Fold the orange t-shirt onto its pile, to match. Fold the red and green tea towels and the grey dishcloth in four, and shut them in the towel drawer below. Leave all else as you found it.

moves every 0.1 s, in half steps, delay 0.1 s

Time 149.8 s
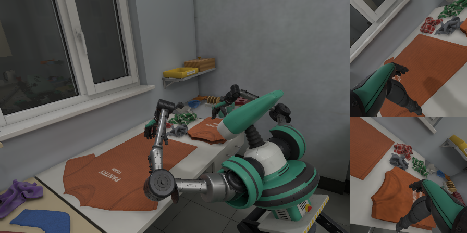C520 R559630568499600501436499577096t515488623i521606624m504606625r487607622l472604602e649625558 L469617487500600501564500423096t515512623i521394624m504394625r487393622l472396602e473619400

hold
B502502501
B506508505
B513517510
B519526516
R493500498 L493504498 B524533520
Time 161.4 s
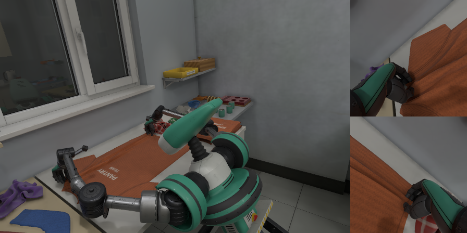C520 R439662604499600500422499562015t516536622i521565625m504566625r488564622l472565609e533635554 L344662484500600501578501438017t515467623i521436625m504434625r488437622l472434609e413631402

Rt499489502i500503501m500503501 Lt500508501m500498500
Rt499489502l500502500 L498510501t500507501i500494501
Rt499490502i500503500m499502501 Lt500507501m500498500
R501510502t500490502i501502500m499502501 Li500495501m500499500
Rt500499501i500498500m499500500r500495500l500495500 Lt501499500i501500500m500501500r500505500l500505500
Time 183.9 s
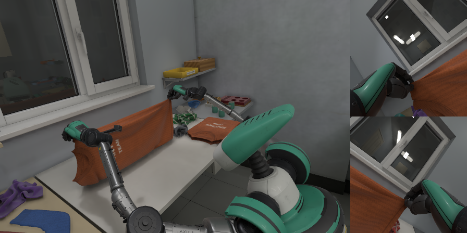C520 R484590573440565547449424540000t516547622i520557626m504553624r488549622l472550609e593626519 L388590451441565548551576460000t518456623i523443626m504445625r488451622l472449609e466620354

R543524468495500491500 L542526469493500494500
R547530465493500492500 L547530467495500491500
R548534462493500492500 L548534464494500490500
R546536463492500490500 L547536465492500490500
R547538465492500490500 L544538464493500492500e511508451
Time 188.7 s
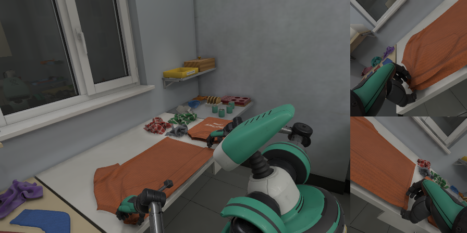C520 R541658528484598513423479561042t515519624i521575625m504575625r487575621l472578609e651636504 L445658407483598513577521439042t515482624i521425625m504425625r487425622l473422609e489637304

R500468500t500497500i500503500r500503500l500503500 L500466500i500497500m500497500r500497500
R500458500m500502500 L500458500
R498448501t500497500i500503500m500503500r500503500l500503500 L499450503499500498500t500503500i500497500m500497500r500497500l500497500
R495446504499500498500 L496446506
R485446512496500495500t500497500i500503500m500503500r500503500l500503500 L489444515496500495500t500503500i500497500m500497500r500497500l500497500
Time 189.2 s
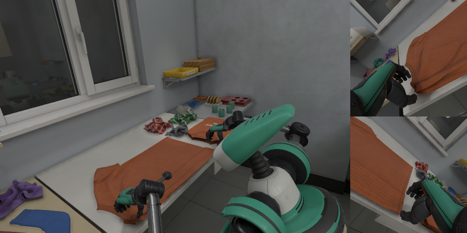C520 R541647528484598513423479561050t515515624i521579625m504579625r487580621l472582609e647636507 L444647407484598513577520439050t515485624i521421625m504421625r487420622l472418609e486636308

R477450518493500492500 L484448525493500492500e457478549
R470456522492500490500t500498500i500502500m500502500r500502500l500502500 L478456532492500490500t500502500i500498500m500498500r500498500l500498500
R470462522494500490500t500498500i500502500r500502500 L478462532492500490500t500502500r500498500
R473474519495500491500i500501500 L480474527493500492500
R480480514496500495500 L485482521496500495500
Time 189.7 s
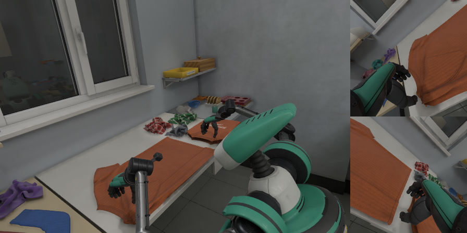C520 R534636533492599506422490562055t515512624i521582625m504582625r487583621l472585609e631634516 L440636414492599506578510438055t514488624i521418625m504418625r487417622l472415609e475631321

R490490508e482498509 L494490511e494482513
R499494503500500500500e496492501 L500496504500500500500
R502498499
R500496500500500500500 L502498499
hold
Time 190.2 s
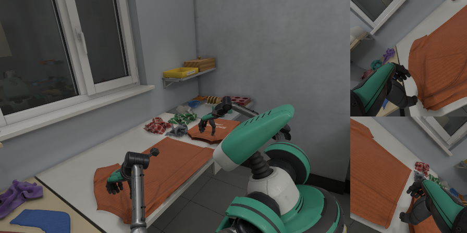C520 R533635534493600505422491562055t515511624i521582625m504582625r487583621l472585609e629633517 L439635416493600506578509438055t514488624i521418625m504418625r487417622l472415609e474629323

hold
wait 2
B501499500
B506497500
B512494500
R499502503 B518491500
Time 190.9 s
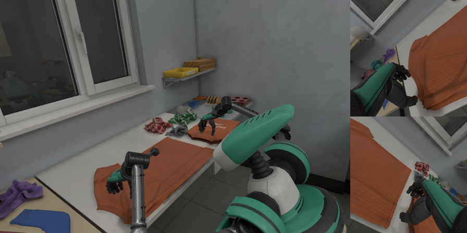C520 R532634535493600506422491562055t515511624i521582625m504582625r487583621l472585609e627633519 L439635417493600506578509438055t514488624i521418625m504418625r487417622l472415609e473629325

B523488500
B528485500
B532483500
B534482500
B536482501
